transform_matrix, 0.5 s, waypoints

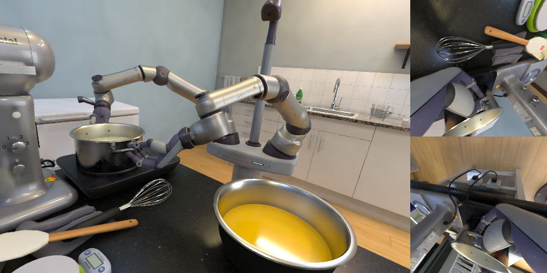R 643 -441 947, 67 72 15, 11 11 -99, 0, tips 17 47 136, 23 62 138, 5 57 136, -12 57 134. L 702 -169 946, 41 -90 14, -6 13 99, 0, tips 17 -45 136, 24 -65 138, 5 -55 136, -12 -58 133. Camera 1104 274 1171, -85 -44 -29, -48 87 9
right matrix: 0.731 0.107 0.674 0.643 -0.683 0.112 0.722 -0.441 0.002 -0.988 0.155 0.947; gripper: 0.000; thumb: 0.017 0.047 0.136; index: 0.023 0.062 0.138; middle: 0.005 0.057 0.136; ring: -0.012 0.057 0.134
left matrix: 0.910 -0.062 0.411 0.702 0.416 0.129 -0.900 -0.169 0.003 0.990 0.143 0.946; gripper: 0.000; thumb: 0.017 -0.045 0.136; index: 0.024 -0.065 0.138; middle: 0.005 -0.055 0.136; ring: -0.012 -0.058 0.133

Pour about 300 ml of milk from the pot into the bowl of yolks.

right matrix: 0.730 0.105 0.675 0.641 -0.684 0.112 0.721 -0.442 0.001 -0.988 0.153 0.953; thumb: 0.021 0.074 0.123; index: 0.022 0.047 0.131; middle: 0.005 0.052 0.133; ring: -0.012 0.052 0.131
left matrix: 0.910 -0.062 0.411 0.701 0.415 0.129 -0.900 -0.167 0.003 0.990 0.144 0.954; gripper: 0.001; thumb: 0.020 -0.071 0.123; index: 0.022 -0.046 0.131; middle: 0.005 -0.049 0.133; ring: -0.012 -0.054 0.132
